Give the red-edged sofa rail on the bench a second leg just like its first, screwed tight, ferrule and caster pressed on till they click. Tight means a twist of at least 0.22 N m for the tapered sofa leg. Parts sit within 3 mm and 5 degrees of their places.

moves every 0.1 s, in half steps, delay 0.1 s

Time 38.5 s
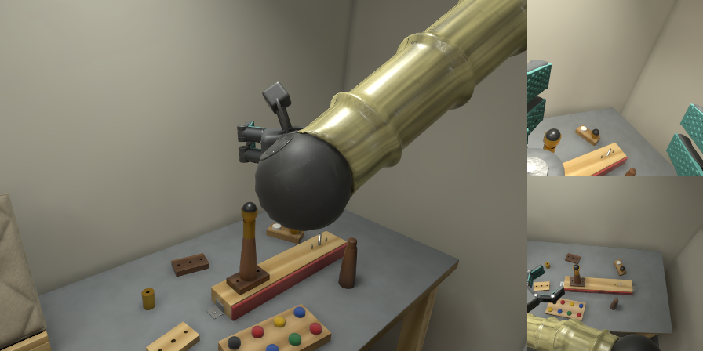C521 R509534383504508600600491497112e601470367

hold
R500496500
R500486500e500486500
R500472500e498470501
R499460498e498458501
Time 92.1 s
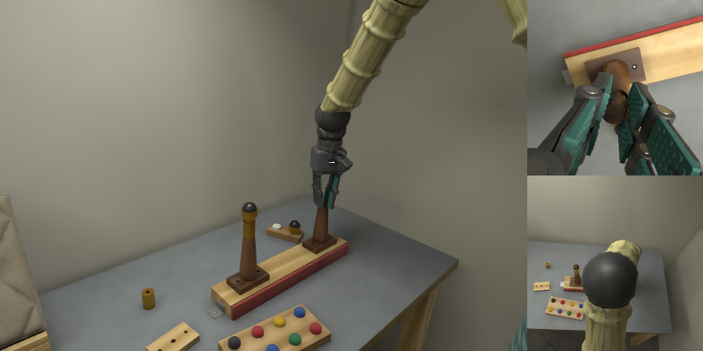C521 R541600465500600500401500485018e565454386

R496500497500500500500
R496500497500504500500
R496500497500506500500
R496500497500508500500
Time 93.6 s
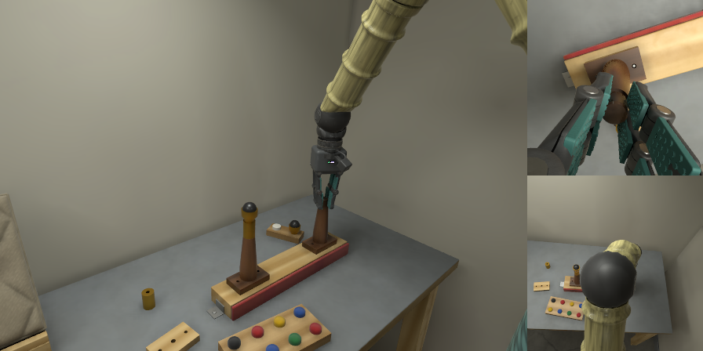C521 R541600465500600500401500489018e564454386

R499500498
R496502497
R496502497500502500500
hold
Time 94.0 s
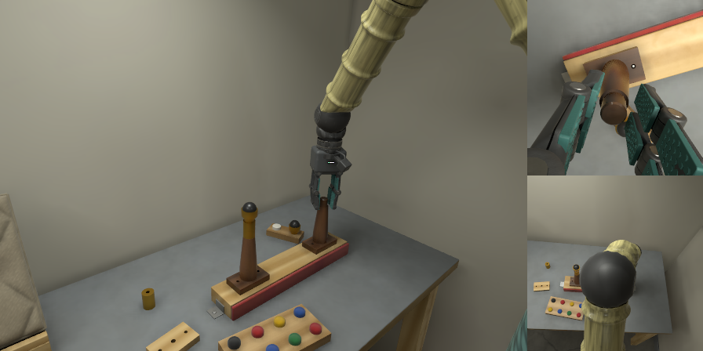C521 R541601465500600500401500489033e564454386

hold
R500494500500494500500
R500472500500464500500
R496450500500432500540
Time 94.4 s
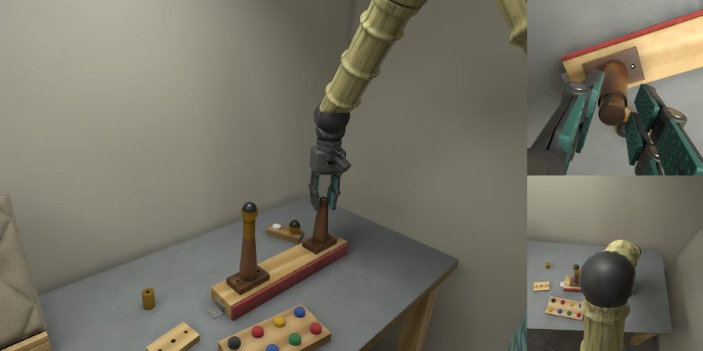C521 R541601465500600500401500490033e564454386

R474444502501416502540
R447450507502414504540
R420472511503416505519
R404492511504416507500
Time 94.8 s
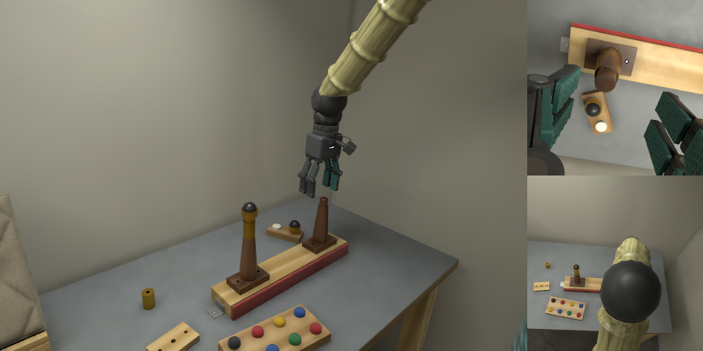C521 R535590466498600501422499437074e578449388

R399502504506416508500
R398500498507416510500
R398500485509416509500
R401500477511416508500
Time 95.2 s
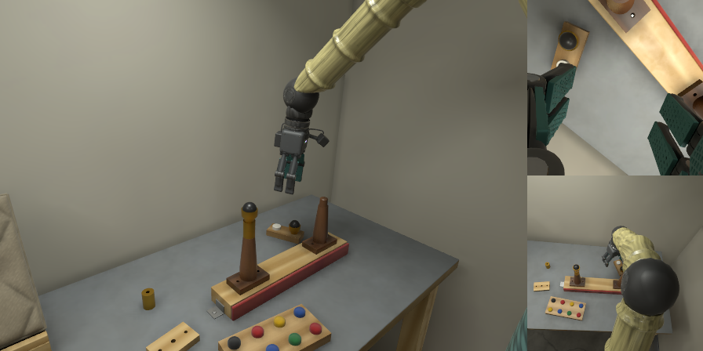C521 R514589467492600501475499403081e583454399

R401502470512416510500
R401500465513416509500
R406502461515416508500
R407502458515418508500
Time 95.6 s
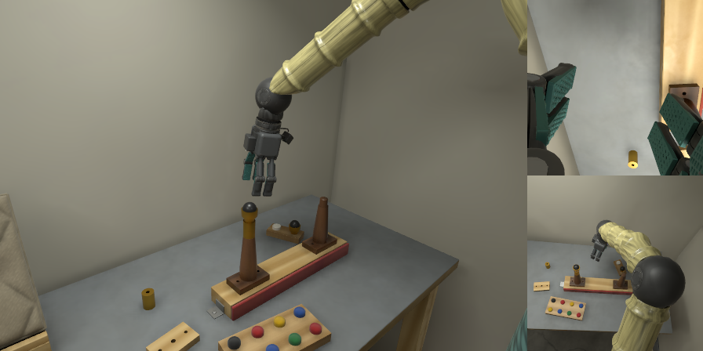C521 R493589461485599503538508408081e583460407

R407502455517418507500
R407502455520418508500
R408504452522418507500
R410506447522418507500
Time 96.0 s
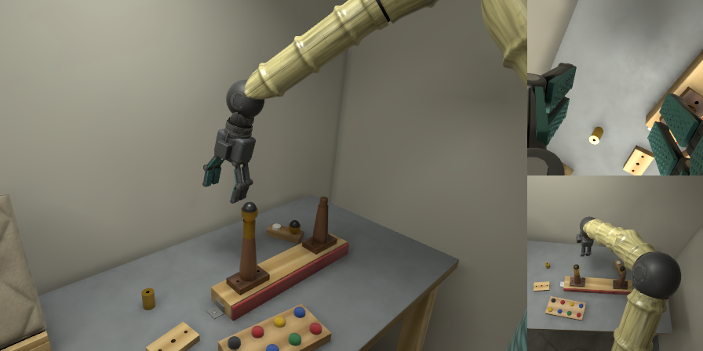C521 R473588452477597504583521449081e580466413

R412510446524418508500
R415516444525418510500
R422528439527420509500
R427538436529420508500
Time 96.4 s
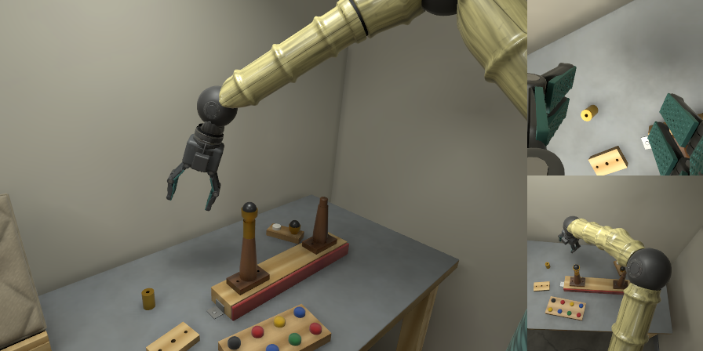C521 R454590441469595505595530511081e573474418

R440548434531420509500
R450560433534422510500
R467572436536422509500
R481578436538424508500
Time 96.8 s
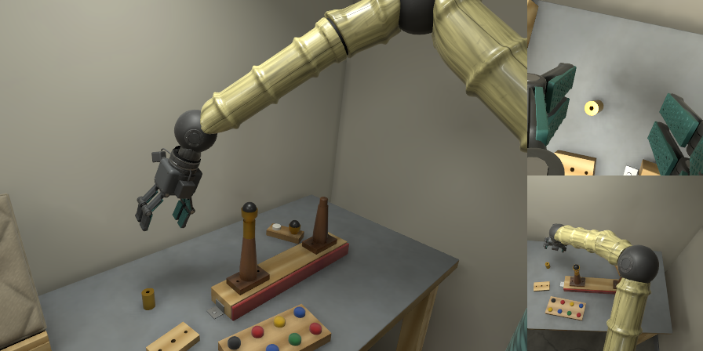C521 R441600428460592506568525568081e565481420

R497582441539424505500
R508578449536430504500
R512562462522456504500
R510542475509484504500
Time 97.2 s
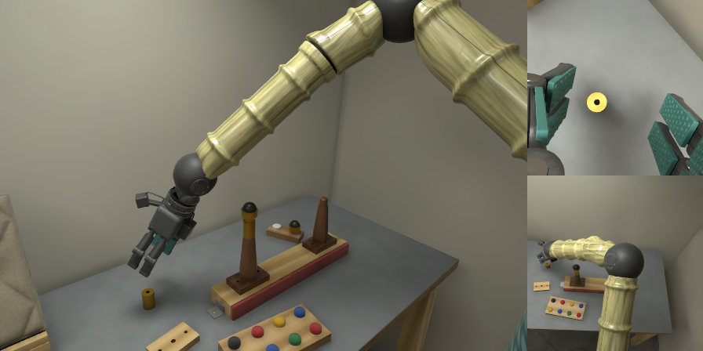C521 R439616416452588506519503598081e555484416

R505520488
R502506495
hold
hold
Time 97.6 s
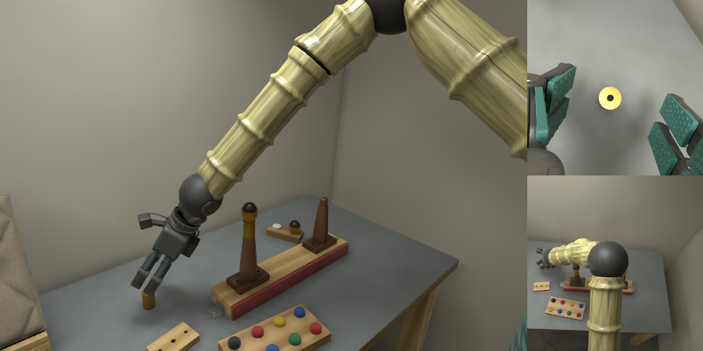C521 R440622412450586507512499599081e548482408

R495520498500500500471
R487540497
R481548498
R478542500
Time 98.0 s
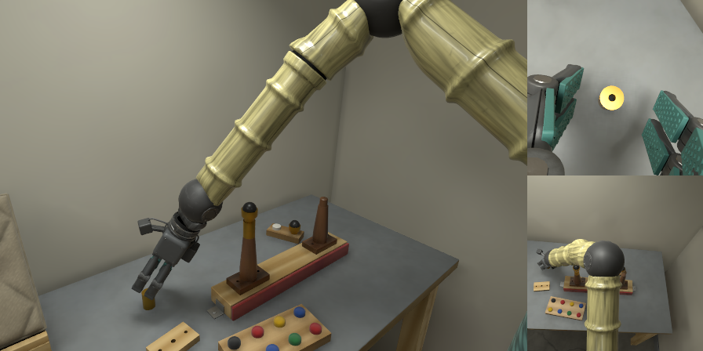C521 R440625412450586506512500599069e544483406

R480538501
R481532503
R483524502
R489520501
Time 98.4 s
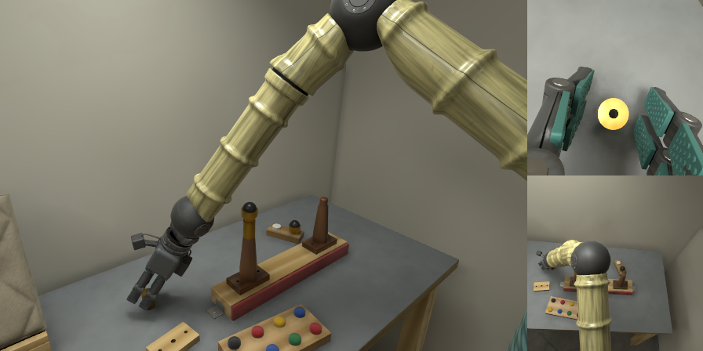C521 R435635413450586506512500599052e536489403

R494508501
hold
hold
R500500500500500500460
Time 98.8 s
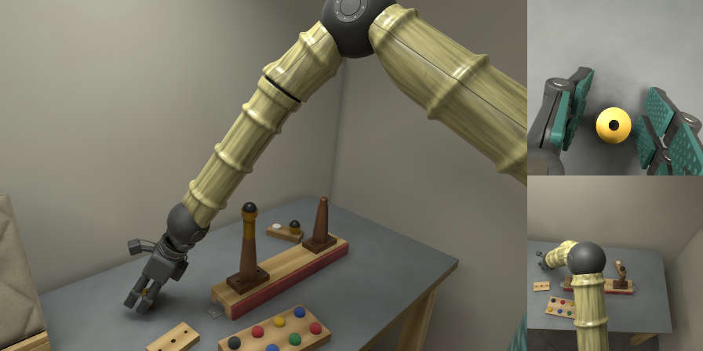C521 R433638413450586506512500599052e533491401

R500500500500500500460
R500500500500500500460
R502500499500500500472
hold
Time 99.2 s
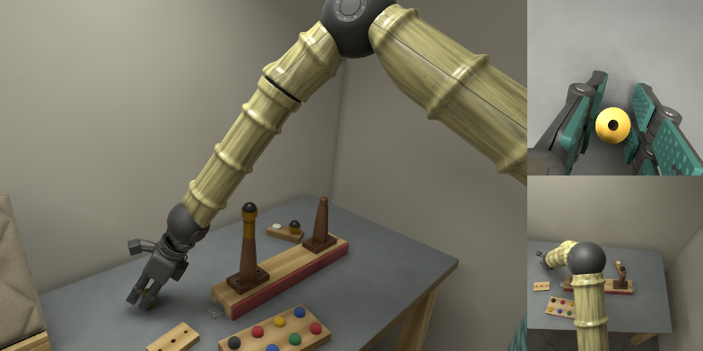C521 R433638413450586506512500599027e533491401

hold
hold
R501472502
R504440503500502500500
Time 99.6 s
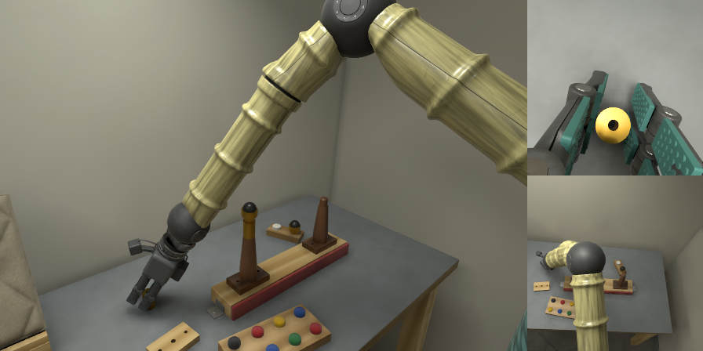C521 R433638413450586506512500599026e533491401

R513414512500506500500
R523406522498508501500
R531404529500512500500
R537404537500514500500
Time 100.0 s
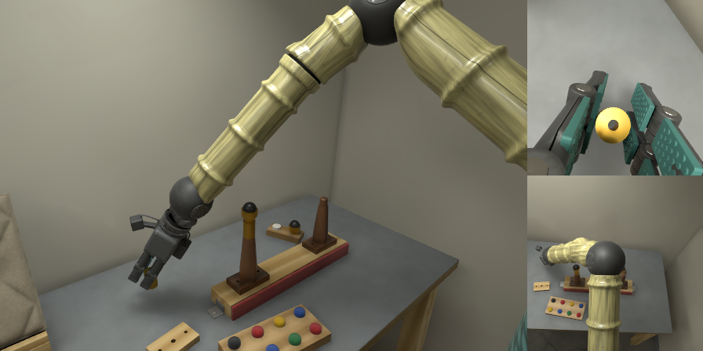C521 R436622415450586508516500599026e547485410

R540404538500516500500
R542406539500516500500
R551412543500516500500
R561420545499518498500
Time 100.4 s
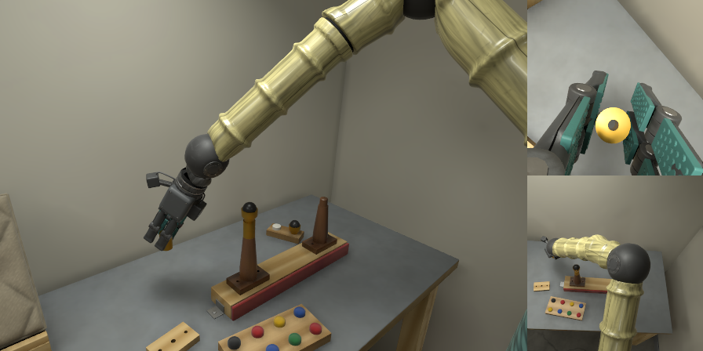C521 R444601423451586514527500596026e564474412

R574434548500518500500
R583446548500518500500
R589458547500518500500
R594468548499518498500
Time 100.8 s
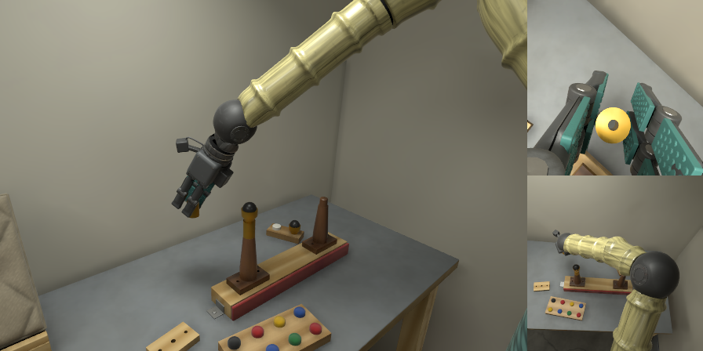C521 R460587434453586520539500592026e582464412

R599480548501518497500
R601488547501518497500e570474487
R601494543500518500500e568476488
R602498542500516500500e567478486
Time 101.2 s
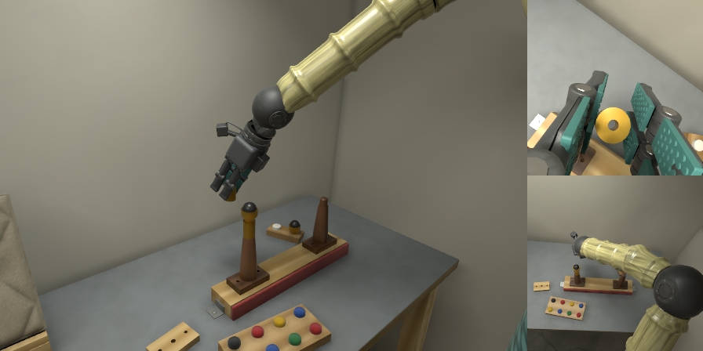C521 R480582444456586525551500586026e598458410

R606500540502516499500e562478482
R607502538501516497500e559480479
R605504534499518498500e555480476
R606506531499518498500e552482474
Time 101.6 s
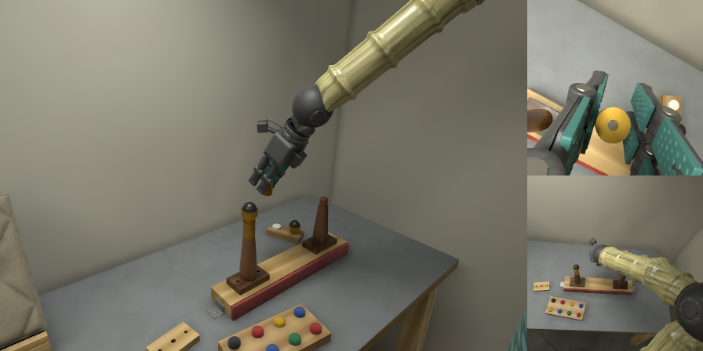C521 R503582452459586530560500580026e613453406

R608508528502516499500e547480469
R608510523502516499500e542478467
R607512515501516497500
R602514511501516497500
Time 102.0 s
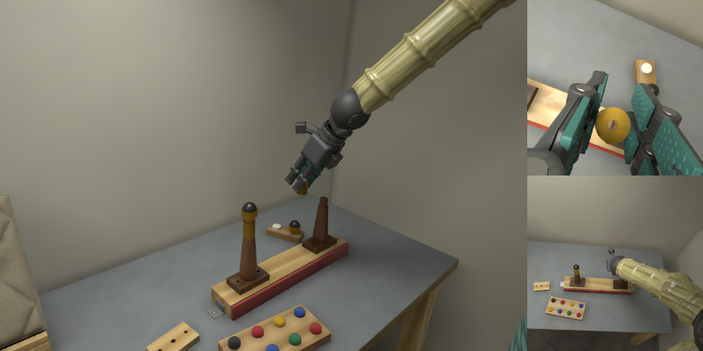C521 R523583458462586535568501573026e624449400

R580512506499512498500
R555508501499508498500
R530506501
R509502500502502499500
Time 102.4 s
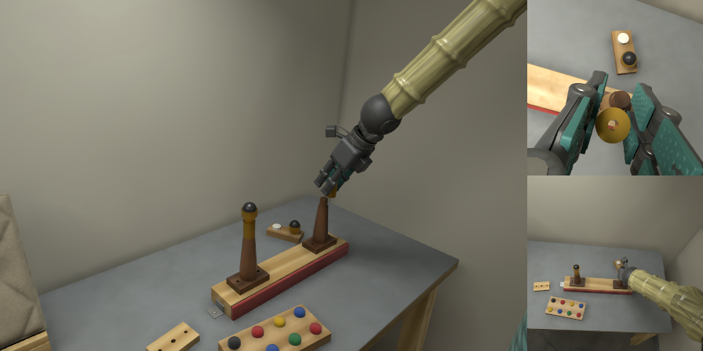C521 R542586460466586538575501566026e629445394

hold
R497498499
hold
hold
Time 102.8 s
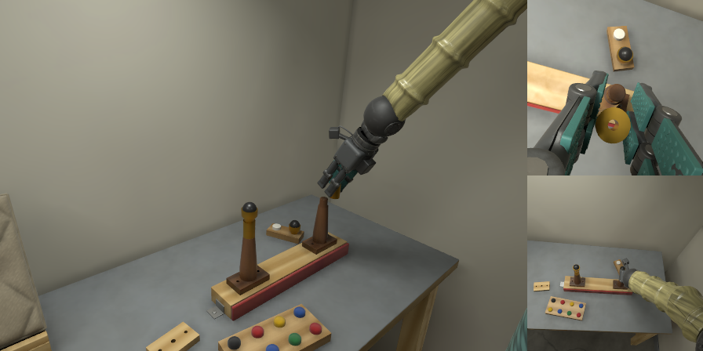C521 R544587460467586539576500565026e626444392

R488500515
R477500530
R477504534
R484508531
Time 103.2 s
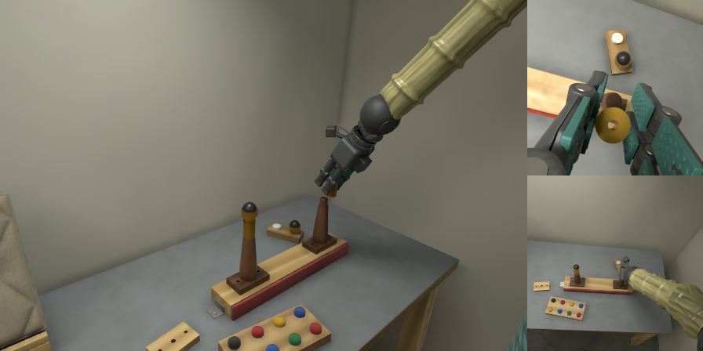C521 R542587463468586539576500565026e627446396

R490508516
R495510503
R497512499
R499514498e480500501
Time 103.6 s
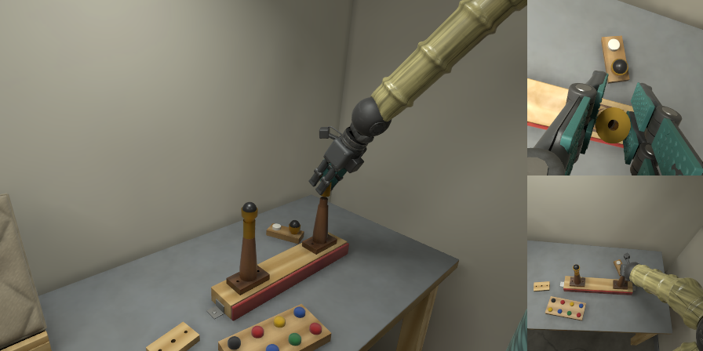C521 R540589467467586539576500565026e624448400

R500516500e480502501
R502516499e475500499
R499518498e480504506
R500520500e492510515
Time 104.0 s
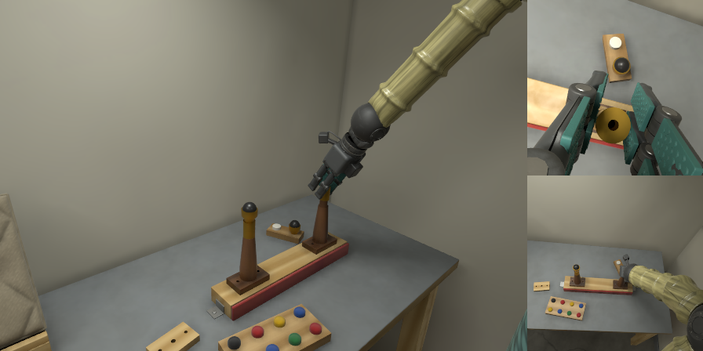C521 R540592467467586538576500565026e619448400

R500522500e512518528
R501518502e524522530
R500510500
hold
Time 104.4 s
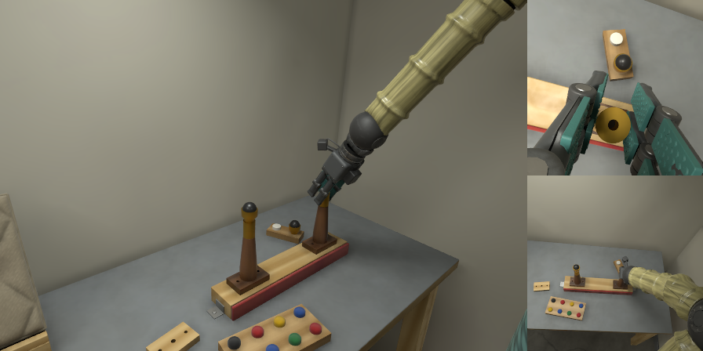C521 R540596467467586538576500565026e620451404

hold
R498512501
R499516503
R499522503
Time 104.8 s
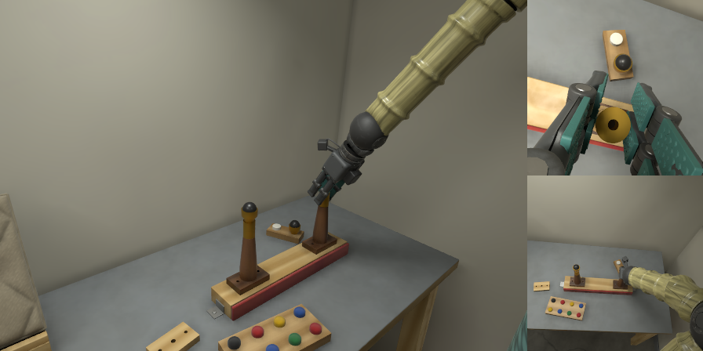C521 R539596467467586539576500565026e621452404

R497526504
R498530505
R498534505
hold
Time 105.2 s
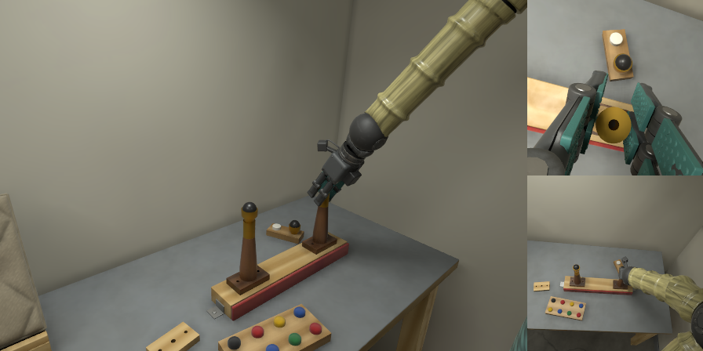C521 R539597467467586539577500564027e621453406

hold
hold
R499514503
R499508503
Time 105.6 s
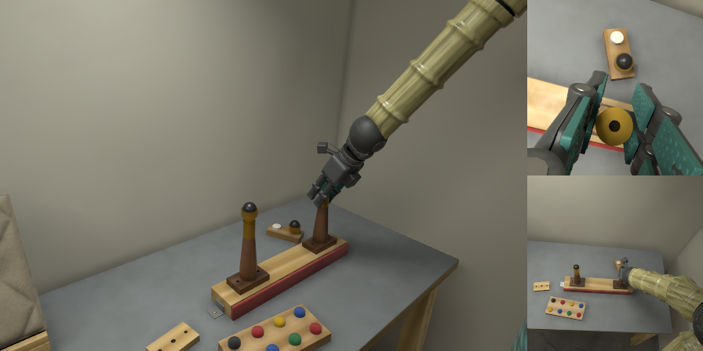C521 R539598467467586539577500564027e622454407

R501502502
R500498500
R500496500
hold
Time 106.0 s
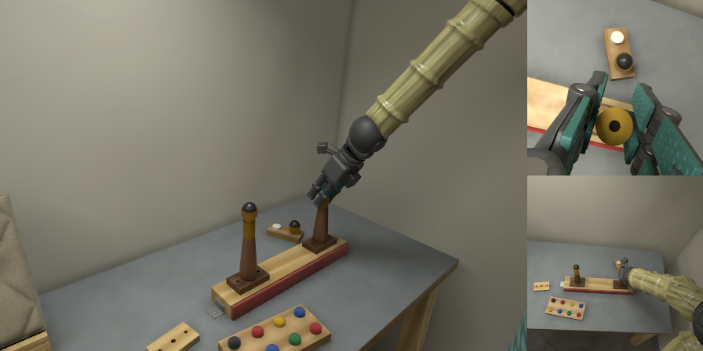C521 R539598467467586539576500564026e622453407

hold
R500498500500500500515
R500500500
hold
hold
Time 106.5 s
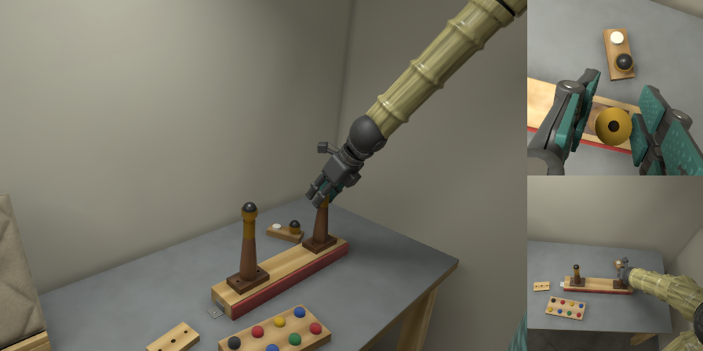C521 R539598467467586539577500564042e622454407

hold
hold
hold
R500470500e486476469
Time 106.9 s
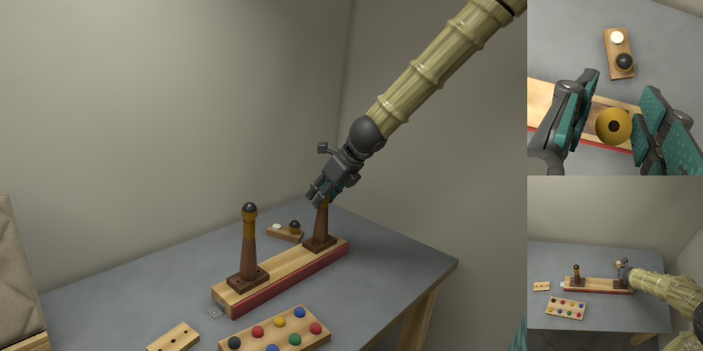C521 R539598467467586539576500564042e622453407

R497442504499500498540e521476467
R485432519498502496540e563506504
R476446541493506495540e574540543
R464482570487508493525e535558569
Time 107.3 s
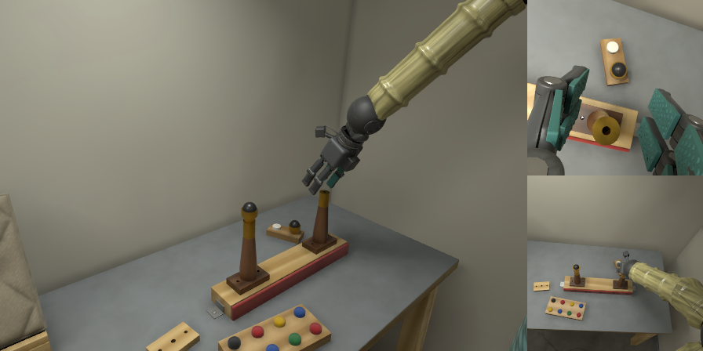C521 R537587470469587538577499564072e627452404

R451518581485510492500e489568584
R452554569486512489500e451566584
R464582552486512489500e434564572
R477598539487512491500e429564563
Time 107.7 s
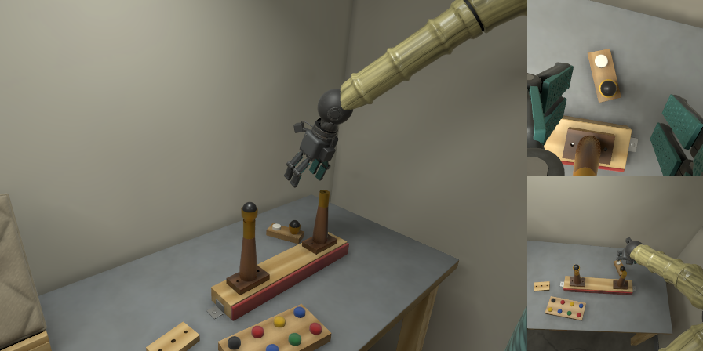C521 R529591484477592531581501558085e628465420

R483604529487512491500
R487588518490508494500
R492564511493506495500
R497532504
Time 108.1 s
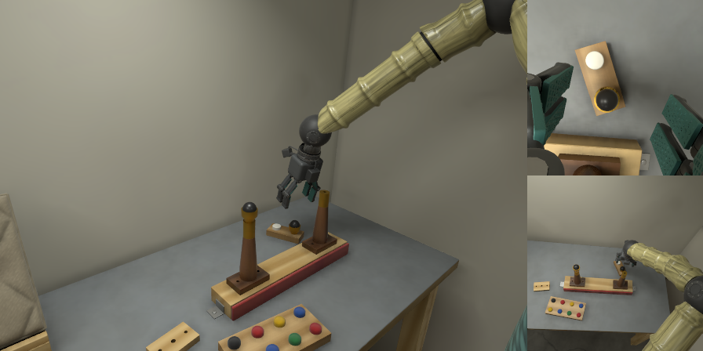C521 R525613491487597522586501551085e614478433

hold
R501500497
hold
hold
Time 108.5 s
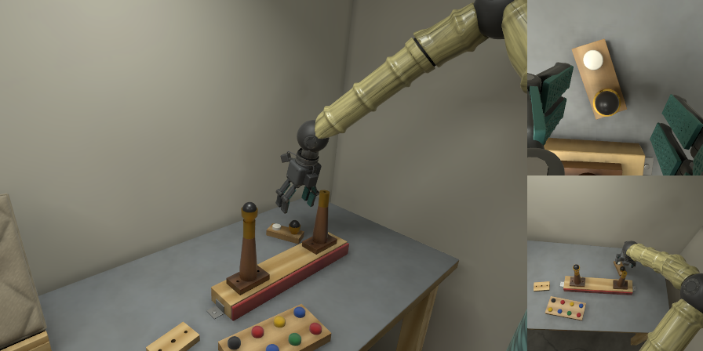C521 R525616492487597521587500550085e612481434

hold
R500522496500500500476
R498546492
R496556497
R496552505
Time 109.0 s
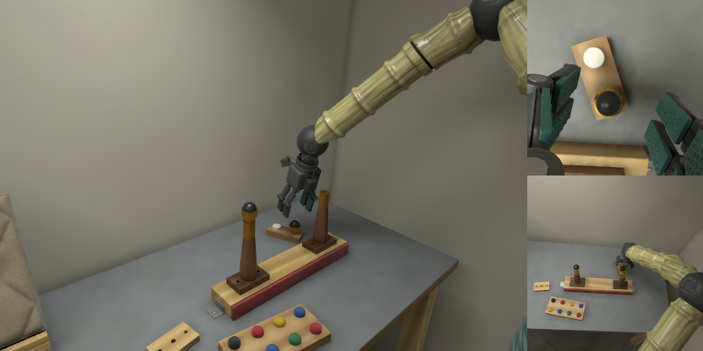C521 R525621491487597521587500550062e609483435

R495546507
R495542507
R495532507
R496524505
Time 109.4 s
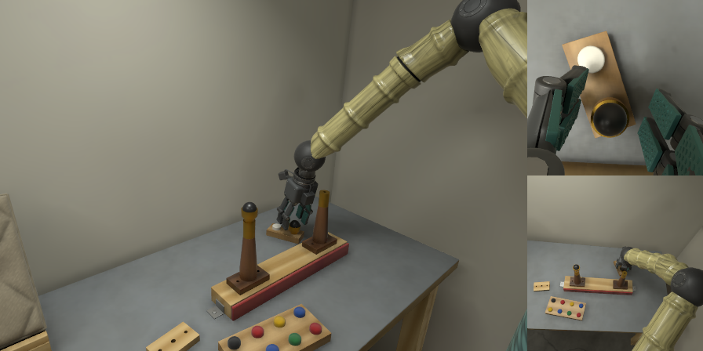C521 R524631492487597521587500550061e603488438

R498512501
hold
R500498500
R500498500500500500460
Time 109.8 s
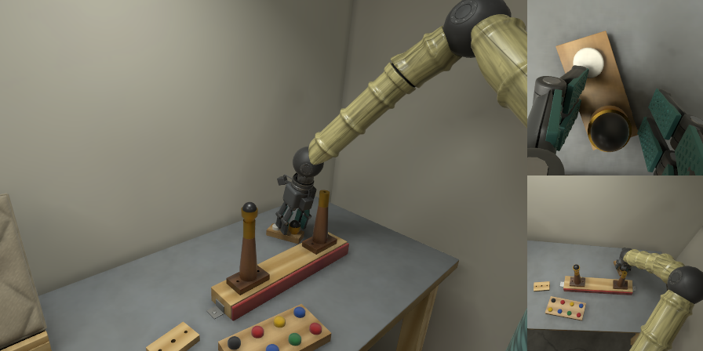C521 R524635493488597521587500550061e601490439

R500500500500500500460
R499500498500500500460
R499498498500500500460
hold
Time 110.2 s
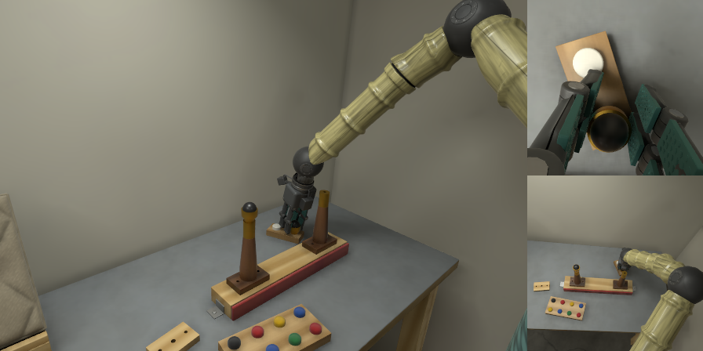C521 R524635493487597521587500550035e602490439

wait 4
R499496498
hold
R499498498
hold
R500496500
R500472500
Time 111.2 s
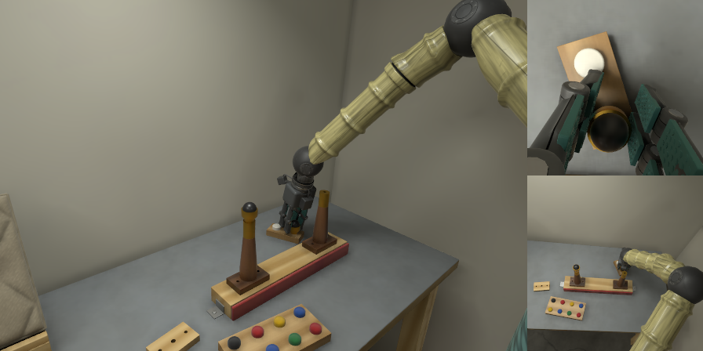C521 R524634493487597521587500550034e602490439

R501446497
R502424495
R503414492
R505406488
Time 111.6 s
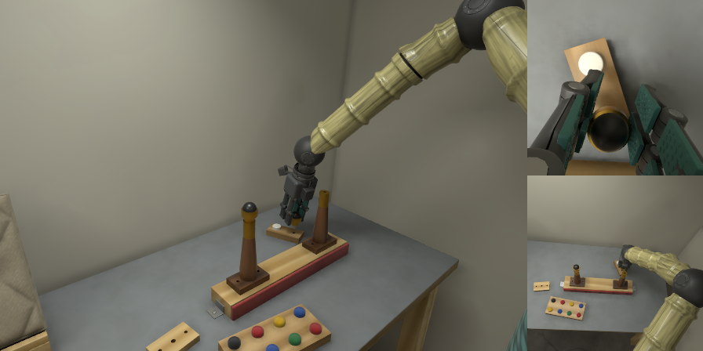C521 R524625493487597521587501550034e606485437

R510400484e553456471
R511398481e553458468
R510398479e550460466
R511400477e547460465
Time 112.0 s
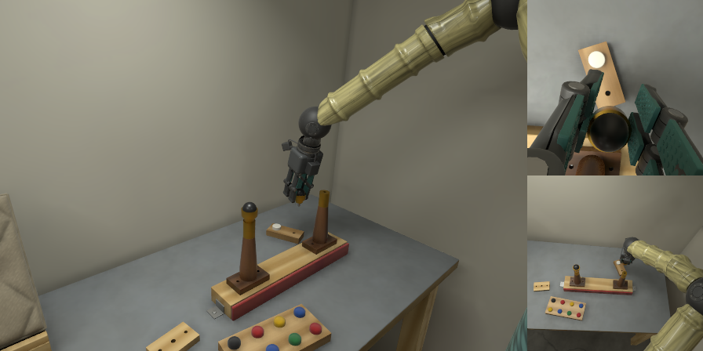C521 R526604490487597521586501550034e617476430

R515402472e548460462
R523408461e551460458
R530418449500502500500e555460454
R536442434e556462451
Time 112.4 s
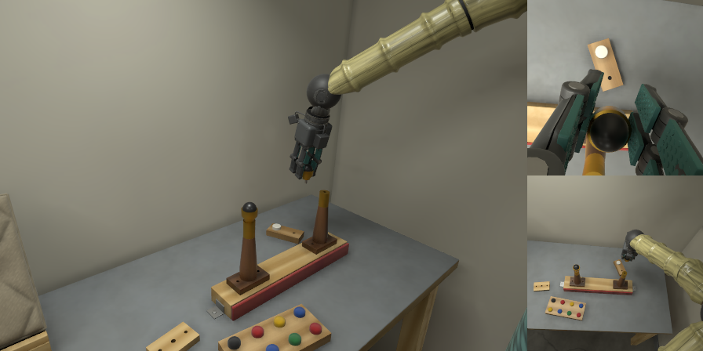C521 R529583484487597521586500550034e628467422

R543466422
R545490416
R545508421
R532522443
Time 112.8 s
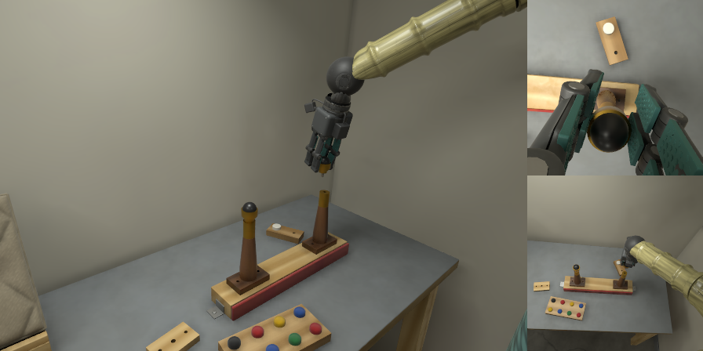C521 R538575468487597522587501550034e640459411

R518528469
R505520488
hold
R501498497
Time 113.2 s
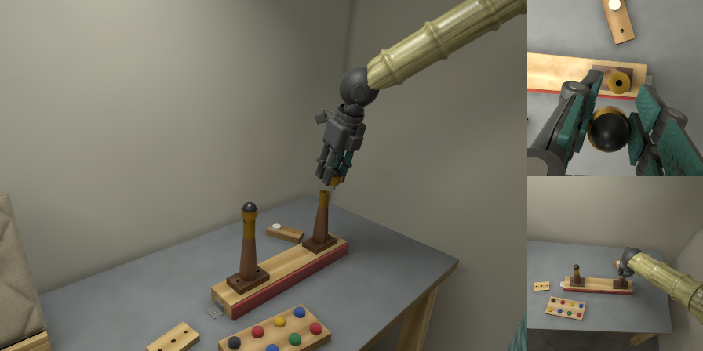C521 R543579460487597522587500550034e642456407

hold
hold
hold
R498500501
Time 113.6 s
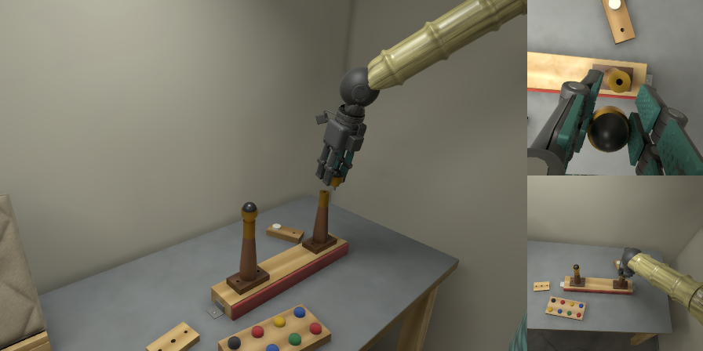C521 R543579460487597521587500550034e642456407

R498500501
hold
hold
hold
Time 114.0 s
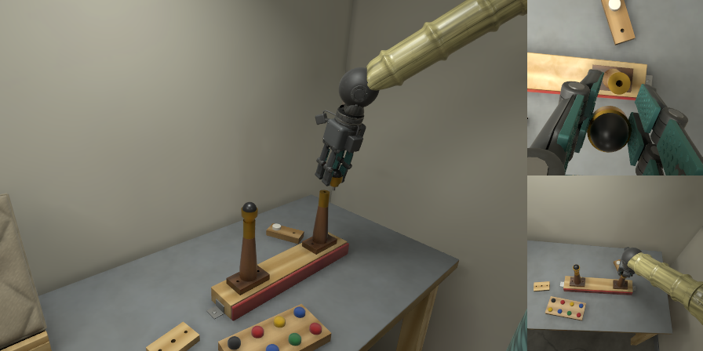C521 R543580460487597521587500550034e642457408

R491500518
R484502535
R482506540
R484508535
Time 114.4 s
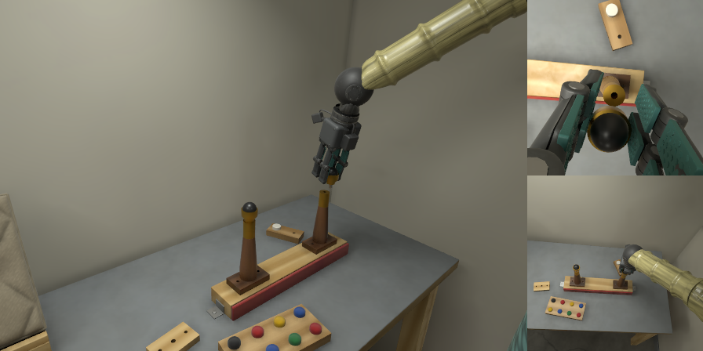C521 R541580465487597521587500550034e640458410

R490510521
R496512505
R497512499
R499514498
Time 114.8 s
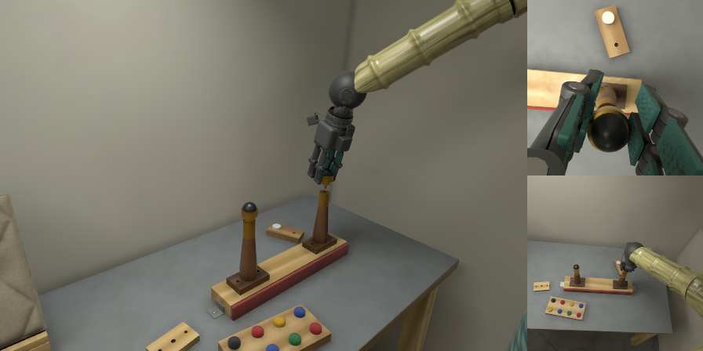C521 R539583469487597521587500550034e637460413

R500516500
R500516500
R499518498
R499520498
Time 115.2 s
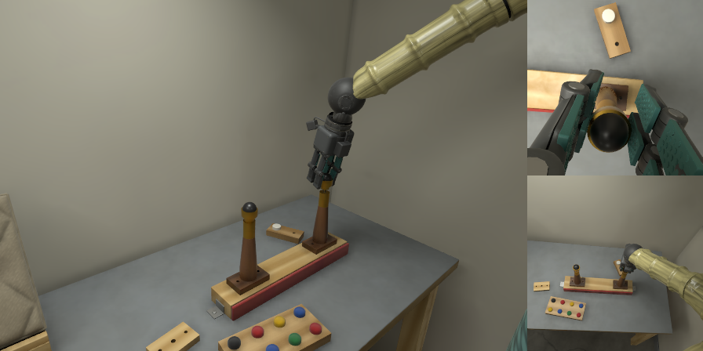C521 R539586469487597521587500550034e636461414

hold
hold
R500504500
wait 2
R500510500
R500516500
